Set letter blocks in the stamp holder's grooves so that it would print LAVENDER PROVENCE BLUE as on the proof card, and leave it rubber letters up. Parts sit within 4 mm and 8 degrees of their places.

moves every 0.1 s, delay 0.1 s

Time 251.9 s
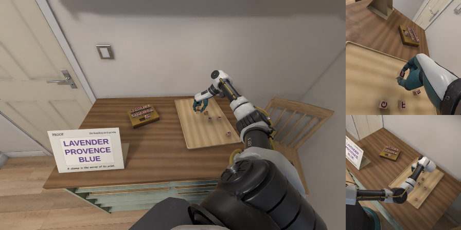C545 R536633397496600491401497514008t515531624i515564625m507544563r490542557l478541551e571586321 E460542

R441497494500516505500
R440498492501517504500
R441499490501518504500
R441499490502518503500
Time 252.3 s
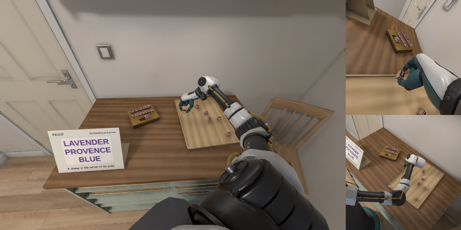C545 R514633395489599493407492535009t515531624i515564625m507545563r490542556l478542551e570593318 E460542

R441499490502519503500
R440499490502519503500
R440499490502520503500
R440499491503521502500
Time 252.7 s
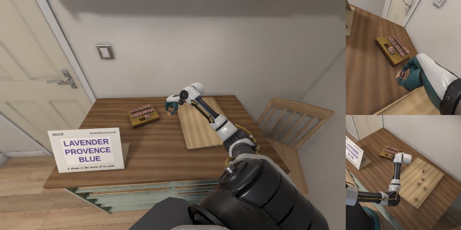C545 R491633392484599498418488556009t515531624i515564625m507545563r490542556l478542551e560607314 E460542

R440500493503521502500
R442500494504521501500
R445500495503520501500
R453500496503518500500
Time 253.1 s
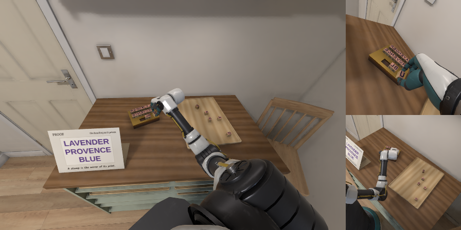C545 R469634390481598506437483576009t515531624i515564625m507545563r490542556l478542551e532622306 E460542

R463500497503514500500
R475500497502510499500
R486499498
R494498499501502499500
